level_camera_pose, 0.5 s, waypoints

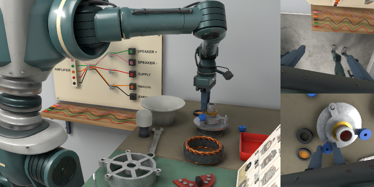R 241 397 1052, 1 100 0, -46 1 -89, 25. L -448 230 1414, 0 100 0, 86 0 -51, 110. Base. Camera 481, 0 31 95, 100 2 0
R560599513501600500454501411025 L388557603500600500586500449110 B500500500

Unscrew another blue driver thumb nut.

R560599513500600500568500426019
